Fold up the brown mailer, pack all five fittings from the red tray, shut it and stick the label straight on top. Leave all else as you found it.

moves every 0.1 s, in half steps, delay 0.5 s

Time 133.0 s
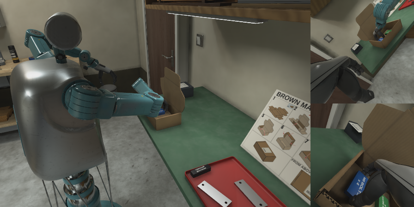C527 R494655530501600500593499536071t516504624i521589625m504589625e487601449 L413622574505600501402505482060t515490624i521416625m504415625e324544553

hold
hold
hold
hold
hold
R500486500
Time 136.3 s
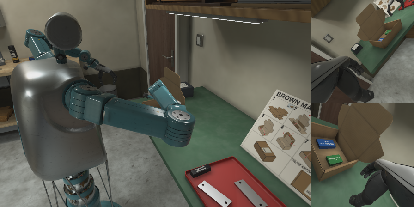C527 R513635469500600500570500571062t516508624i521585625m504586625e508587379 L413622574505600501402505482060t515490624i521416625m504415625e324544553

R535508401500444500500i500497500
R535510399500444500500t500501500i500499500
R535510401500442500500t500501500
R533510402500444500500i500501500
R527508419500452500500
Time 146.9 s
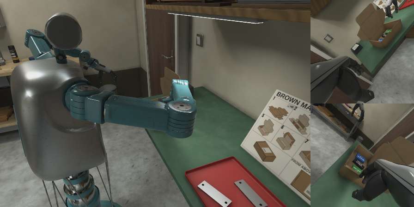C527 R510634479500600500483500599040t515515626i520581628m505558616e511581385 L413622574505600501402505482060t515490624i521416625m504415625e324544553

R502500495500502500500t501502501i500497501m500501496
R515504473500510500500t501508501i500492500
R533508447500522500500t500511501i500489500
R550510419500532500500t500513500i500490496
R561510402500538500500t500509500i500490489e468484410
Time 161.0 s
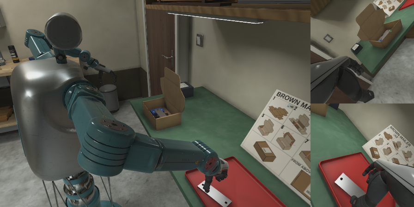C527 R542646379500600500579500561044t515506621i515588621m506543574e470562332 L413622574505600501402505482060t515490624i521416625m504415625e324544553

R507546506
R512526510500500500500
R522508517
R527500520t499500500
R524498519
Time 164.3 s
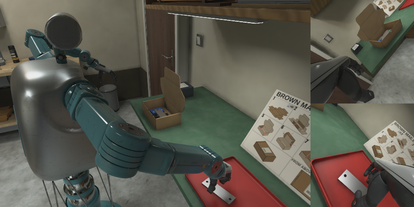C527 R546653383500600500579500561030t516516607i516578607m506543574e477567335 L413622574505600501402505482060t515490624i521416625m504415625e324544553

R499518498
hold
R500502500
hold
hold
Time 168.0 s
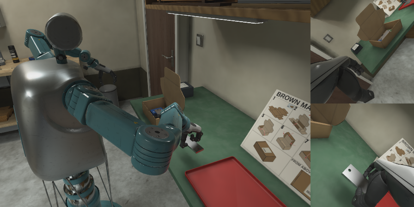C527 R527642432500600500588500548022t517521607i517571607m506544563e493579349 L413622574505600501402505482060t515490624i521416625m504415625e324544553

R461494617e516520639
R461496617500502500500e504516635
R463498617500502500500e491512629
R463498617e481508625
R466498618e473502619
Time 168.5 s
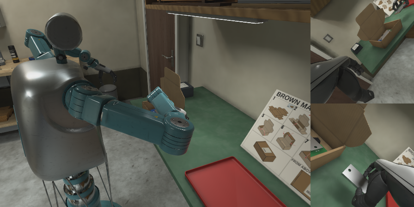C527 R515639465500600500592500539022t517521607i517571607m506544563e509592387 L413622574505600501402505482060t515490624i521416625m504415625e324543553

R465502616e464502614
R468516606e459504601
R473532592
R485552555
R493566522
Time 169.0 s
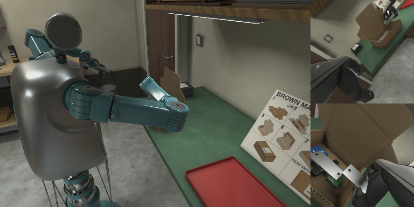C527 R505639496500600500593501536022t517521607i517571607m506544563e506595421 L413622574505600501402505482060t515490624i521416625m504415625e324543553

R501560502
R501540497
R501520497
hold
hold
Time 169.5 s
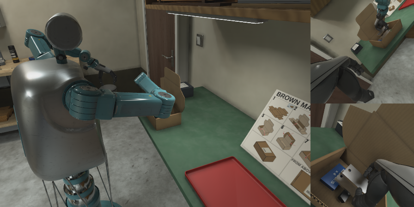C527 R498647518500600499593501536022t517521607i517571607m506544563e497599438 L413622574505600501402505482060t515490624i521416625m504415625e324544553

hold
Rt500506499i501494499
Rt500500501i500499500
Rt500499500i500501500
Rt500498500i500502500
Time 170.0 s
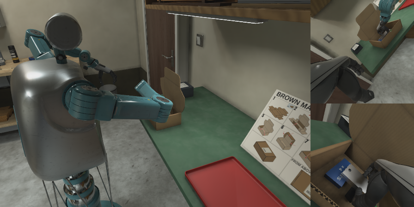C527 R498654518500600500593500536022t517521607i517571607m506544563e496601438 L413622574505600501402505482060t515490624i521416625m504415625e324544553

R500504500t499497500i500502500
Rt499497500i500503500
R500500500t499495501i499505500m500499504
Rt500497500m500500506
Rt500499500m500500506
Rm500500506
Rm500500505
Rm500500504
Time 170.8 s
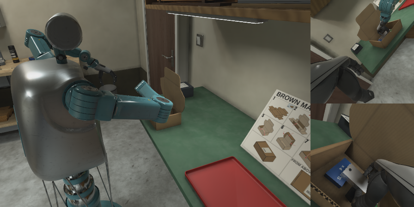C527 R498654518500600500593500536026t516518607i517574608m506544563e496602438 L413622574505600501402505482060t515490624i521416625m504415625e324544553

R500484500
R500458500e510476503
R500426500e514460503
R497402499e515452507
R490394497e512450508
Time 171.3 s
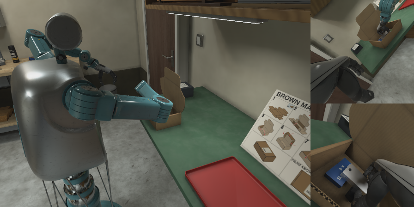C527 R498654518500600500593500536030t516515607i516578608m506544573e496601438 L413622574505600501402505482060t515490624i521416625m504415625e324544553

R483396494e511448511
R477410491e510440509
R479430491e509440507
R487454494e506454504
R493480498e501478504
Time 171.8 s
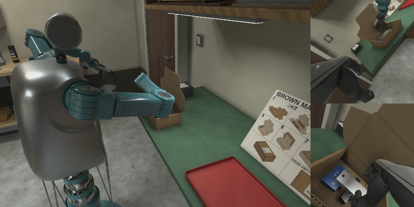C527 R498640517500600500593500536030t516515607i516578608m506544574e499595438 L413622574505600501402505482060t515490624i521416625m504415625e324544553

hold
hold
hold
Lt500501500i500499501m500501500
Lt500505501i499493502m500511497
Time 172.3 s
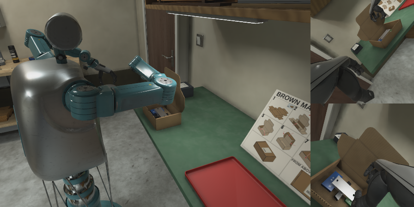C527 R494620515500600500593500536030t516515607i516578608m506544574e501581440 L413622574505600501402505482060t515490624i521416625m504415625e324544553

Lt500513501i497486501m501532479
Lt500518499i495483498m502537461
Lt500516498i496487497m502525457
Lm501510472
hold
Lm500501496
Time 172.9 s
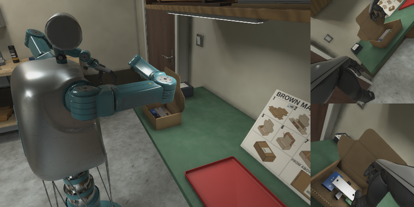C527 R493619516500600500593500536030t516515607i516578608m506544574e501580440 L413622574505600501402505482063t515497625i519407627m504431619e324544553

Lm500500498
R497484503500494500500t500505499i500495500e502480499
R493458511500484500500e504454499
R487428518500472500500t500505499i500495500e503440501
R483404523500464500500t501504500i501495500e499440503
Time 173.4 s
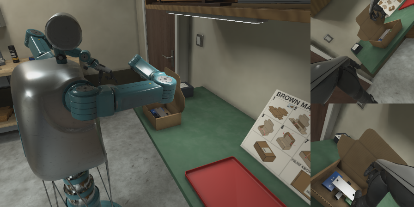C527 R493619516500600500593500536030t516515607i516578608m506544574e501580440 L413622574505600501402505482072t515512623i516394624m506457576e324544553

R486390531500458500500i501495500e495442504
R493384537500456500500i501495500e490444508
R515400546500462500500t500501500i500495500e485450512
R544428554500474500500t500503500i500495500
R558458553502486499500t500504500i500495500
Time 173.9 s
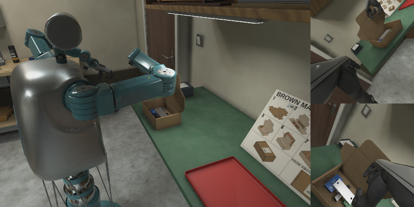C527 R492609518500600500587500549023t516521606i517573608m506544574e502573440 L413622574505600501402505482072t515512623i516394624m506457574e324543553

R557482543t501504500i501495500
R540494527502500499500t501504500i501495500
R519500512t500504500i500495500
R505502502t500504500i500495500
Rt500504500i500495500
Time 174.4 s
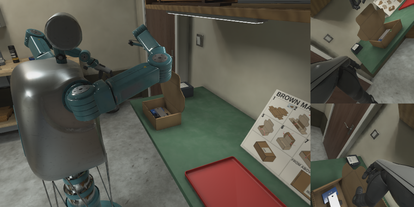C527 R496584530500600499568501573015t517524607i517565608m506544574e498559444 L413622574505600501402505482072t515512623i516394624m506457574e324543553

Rt500504500i501495500
Rt500504500i501495500
Rt500504500i501495500
Rt500504500
Rt500504500 B500503496
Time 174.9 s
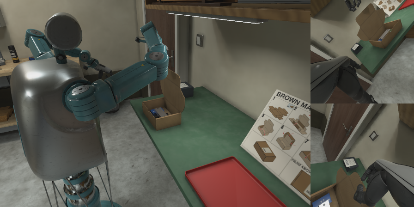C527 R502583534500600500567500574005t517531607i518558608m506544574e495558447 L413622574505600501402505482072t515512623i516394624m506457574e324543553

Rt500504499 B501512486
Rt500505499 B502524471
Rt500505499 B503536456
Rt500501499i500498499 B505545444
Rt500501499i500497498m500500498 B506551436
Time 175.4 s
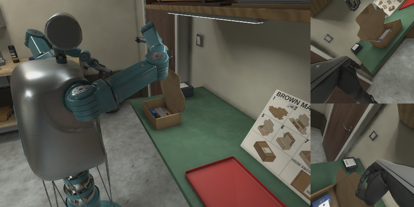C527 R503583534500600500567500574000t518537607i520551608m506544574e495558447 L413622574505600501402505482072t515512623i516394624m506457574e324543553

Rm500500497 B507555431
Rm500500497 B507556430
Rt501502499m500500497 B506553433
Rm500500497 B505548439
B505540449
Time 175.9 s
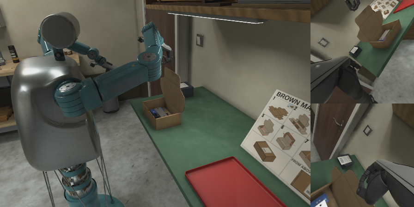C527 R508583531500600500579500561000t517539607i519551608m506544574e486558446 L427622585505600500400505500072t515512623i516394624m506457574e336543581

B503530462
B502519476
hold
Ri500499499
hold
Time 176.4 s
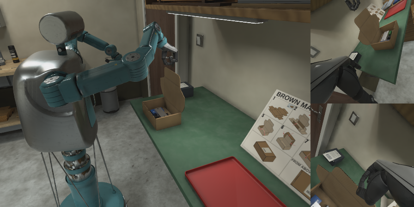C527 R515583525500600500592500540000t518539607i519551608m506544569e472558448 L449622598505600499403505524072t515512623i516394624m506457574e360544615

hold
hold
hold
Rt500501499
hold
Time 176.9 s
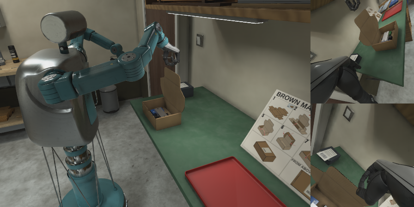C527 R516583524500600500593500536000t518539607i519551608m506544569e470558449 L453622599505600499404505528072t515512623i516394624m506457574e365544620

hold
R501522504 L513500495496496500500t500492501i500503501
R502542506 L528498489491490499500t500486502i499509502
R503546503 L542500486487486501500t500485500i499511502
R500536500 L549500482485484501500t500488494i500512499
R483520494 L556498479483480500500t500489487i500511494
R470508488i500497499 L560498477480478499500t501489484i500510489e532574522
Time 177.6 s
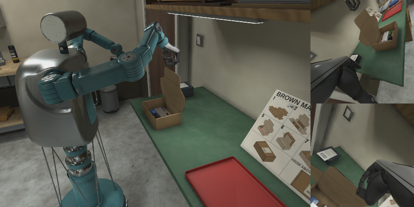C527 R516583524500600500593500536000t517539606i519551608m506544569e470558449 L453622599505600499404505528072t515512623i516394624m506457574e365543620

R472508489500500500500t501503499i501496498 L555498481482480498500t500495491i501510484e534564515
R482508492501500497500 L548498486485482499500t500497494i500503492e540518504
R485510493500500496500i501496498m500500501 L546498487485484499500i501503493
R482512492502500493500t501504499 L552498480483482500500t500495498i500503501m500500499
R477516491503500492500i501495498 L562498477480478499500t500499500i500501498m500499500
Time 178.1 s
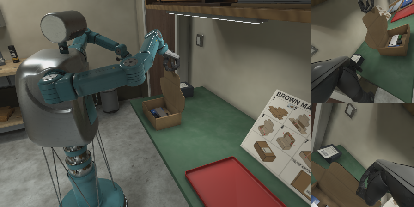C527 R515591524501600500593499536000t517539606i519551607m506544569e471563447 L464622594505599488401507515043t515492619i515412624m506457574e372553624

R477520491503500490500i501494497m500500499 L567498473480476497500i500500498m500499500
R476526492503500490500t501505499 L569500474478476498500t500502500m500500501
R476532492505500490500t501505499m500500498 L567500474478476500500
R477538491505500490500t501506499i500493496 L568500476478478500500
R482546492502500489500e502520478 L564500478478478500500
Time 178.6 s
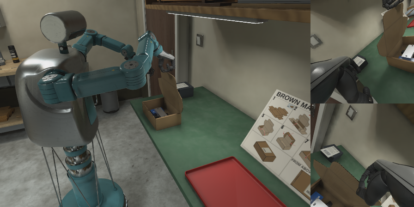C527 R509592522505600502593495536000t517540605i520551607m506544569e472564442 L477621590508596474400508496030t516484607i516422609m506457574e384554625

R485554495502500489500t501507499i499492496m500500498 L559500482480478499500
R492556497502500489500 L552500485485482499500
R495544498504498488500t501504499i499494497 L546498485487484499500
R497536497505500485500t501502500i498497499m500500501 L534498487489488498500
R499534498505500485500m500500502 L524500491491490499500
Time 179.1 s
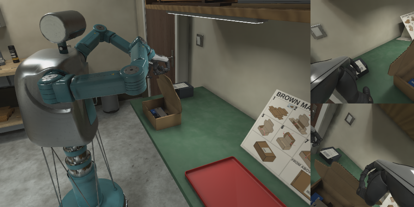C527 R503594519517598508592481535000t517540603i521551607m506544567e473568435 L496620581516589457404505473031t516485607i516422607m506456575e405549619

R502534499505500485500m500500503 L516502496
R504528500506500487500t502503499i500497498 L508500499
R502496499503500492500t501504498i500496497
R502458499t501505498m500500499e501474502
R499432498i501495497e501456502
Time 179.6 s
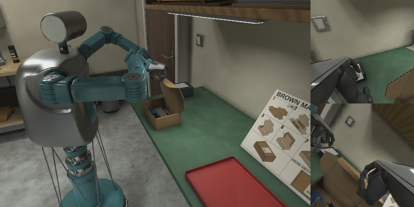C527 R501604519529595511589469534000t517540605i521550607m506544566e473575432 L508620576524583449409500459031t516485607i516422607m506456575e413552616

R497424499i501494496m500500498e500454506
R497430499i501495497e500460504
R500440500
R500464500t502505498
Ri501494496
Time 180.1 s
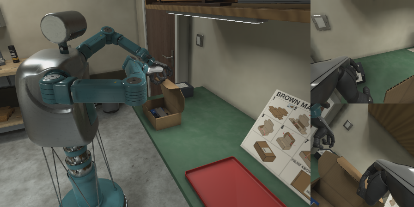C527 R502602519536592514586461534000t517540605i519550608m506544568e473573431 L509620576524582448409500458031t516485607i516422607m506456575e413552616

R500498500t502506497
Ri501493496m500500499
Ri502494496m500501498
R505500490t501502498i500497497m500500498
R514500469t499493502i496509500m500500502
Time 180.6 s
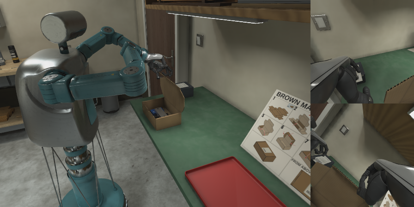C527 R501588519536592514586462534000t517541605i520550608m506544567e473566432 L509620576524582448409500458031t516485607i516422607m506456575e413552616

R523500447t498480503i494523501m500500506
R531500428t498477503i496527501m500500506
R537500417i497520500m500500506e486504418
R541500410t499491499m500500504e479502412
R544502406501500502500i499502499e473510407
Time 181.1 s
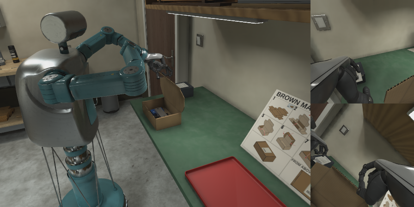C527 R502588517536592514586462534000t517540605i522550607m507544565e473566429 L509620576524582448409500458031t516485607i516422607m506456575e413552616

R551510410505500507500t501499499e469518413
R562522421512500515500e470524428
R575540439521498526500t501500500e477528451
R582554458528496534500
R586562474532496539500
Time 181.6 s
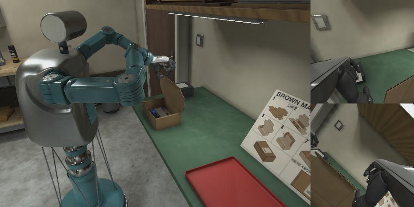C527 R510587500536592514586461534029t515517608i516578608m507544573e471568412 L509620576524582448409500458031t516485607i516422607m506456575e413552616

R587568482535496540500
R585570487535496542500
R574572493531498537500
R553570505524498529500
R530564517515498518500
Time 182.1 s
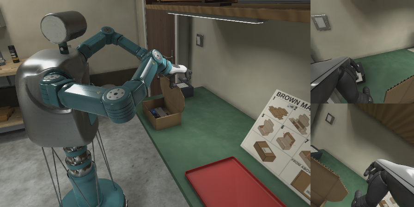C527 R528597481515594530592475531030t516516607i516578607m507544574e465576397 L509620576524582448409500458031t516485607i516422607m506456575e413552616

R509552522507500508500
R498534518
R497516510
hold
hold
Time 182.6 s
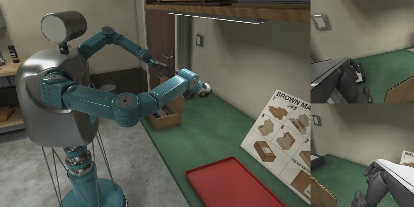C527 R545614481485583553595498530030t516516607i516578607m507544574e469586410 L509620576524582448409500457031t516485607i516422607m506456575e413552616

hold
L501500502500498500500
L498498511
L494492528504494500500
L489484551506490500500
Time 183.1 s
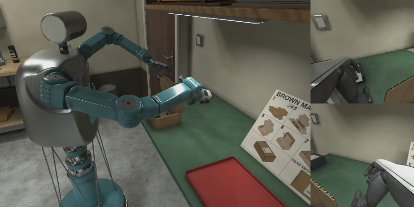C527 R545620484483582555595500530030t516516607i516578607m507544574e469588412 L509620576524582448409500458031t516485607i516422607m506456575e413552616

L484480570511484500500
L475476591511480502500
L464474601511478502500
L452476610512476504500
L439482611511474507500
L432488607506474511500
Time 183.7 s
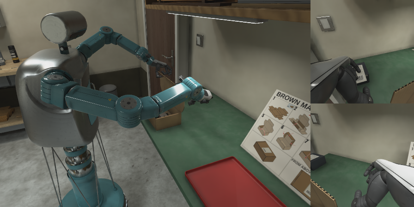C527 R545620484483582555596500530030t516516607i516578607m507544574e469588412 L508618584527584452412501452031t516485607i516422607m506456575e408552618

L425498597502476512500
L422508581498482511500
L427518562495486510500
L442526544492490507500
L458532524489496506500e466582496
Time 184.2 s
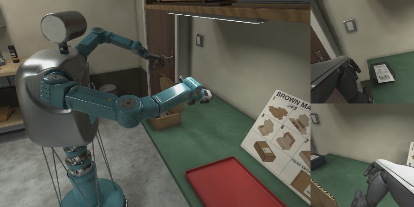C527 R545620484483582555595500530030t516516607i516578607m507544574e469588412 L496612612533589467424504435031t516485607i516422607m506456575e389555625

L475536503489502504500e482592492
L493538477488510502500e503598486
L513534455487516499500e519590482
L531524441490518495500e536576482
L545508434493520492500e544564481
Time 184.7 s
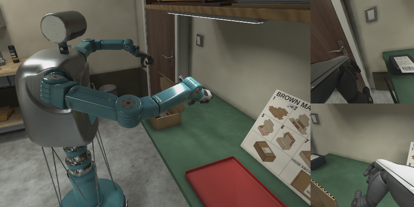C527 R545620484483582555596500530030t516516607i516578607m507544574e469588412 L478616629530590468433495426031t516485607i516422607m506456575e373576627

R500500500 L552498429496522489500e550550481
L551490427498522488500e550540481
L550486428499522487500
L545482434500520489500
L539482440500518489500
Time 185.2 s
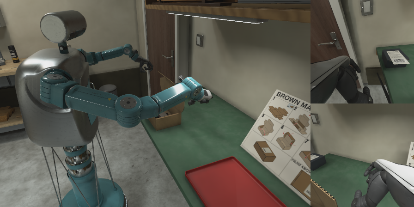C527 R545620484483582555596500530030t516516607i516578607m507544574e469588412 L480624619526586455425489435031t516485607i516422607m506456575e379598622

L530482450501516491500
L522486462500512494500
L514490475500508496500
L508496486
hold
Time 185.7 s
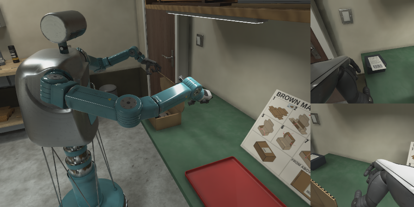C527 R545620484483582555596500530030t516516607i516578607m507544574e469588412 L493620600525583450413496450031t516485607i516422607m506456575e392605618

hold
hold
L514502480
L529506457
L539508440
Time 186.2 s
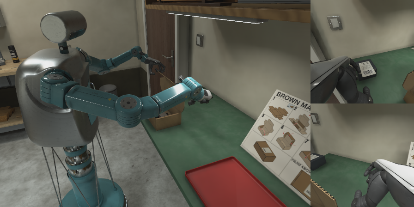C527 R545620484483582555596500530030t516516607i516578607m507544574e469588412 L497618593524582448409500457031t516485607i516422607m506456575e396607616

L542510437
L538508443500498500500
R499498503 L530506450
R492496514 L522500457
R486492525501498502500 L516494464
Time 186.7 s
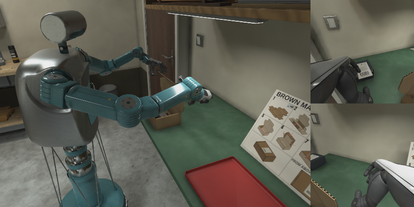C527 R545620484483582555596500530030t516516607i516578607m507544574e469588412 L501618587524582448410500457031t516485607i516422607m506456575e400608614

R487494527 L511494472
R489498521 L505496479
R489500515 L500500483
R484500508 L494500483
R477500500 L484502485
